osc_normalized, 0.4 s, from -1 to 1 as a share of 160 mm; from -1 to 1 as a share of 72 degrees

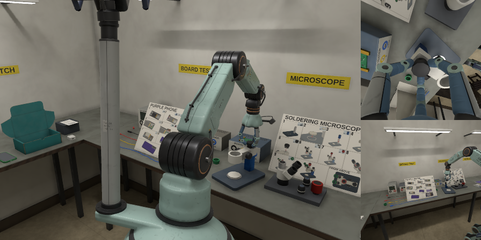R 586 -127 163, 0 0 -100, -90 43 0, 34, tips 0 -25 146, 22 12 146, -22 12 146. Base. Camera -697 -218 686, 90 31 -31, 33 -95 -1

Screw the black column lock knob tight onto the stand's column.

[0.000, -0.005, -0.002, 0.000, -0.001, -0.540, 0.73, 0.000, 0.000, 0.000, 0.000, 0.000, 0.000, 0.000, 0.000, 0.000, 0.000, 0.000, 0.000]
